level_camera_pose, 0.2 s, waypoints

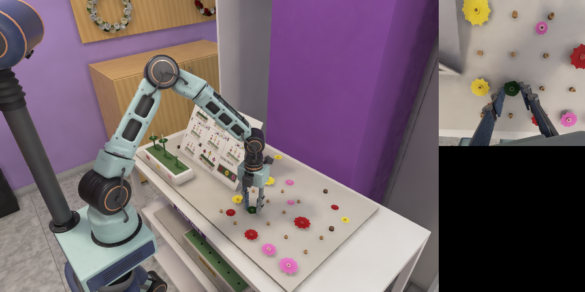R 89 774 810, 0 100 0, 84 0 -55, 39. Base. Camera 819, -2 53 85, 100 4 0
R522694452500600500584500445039 B500500500

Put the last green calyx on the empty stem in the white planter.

R522693452500600500584500445036
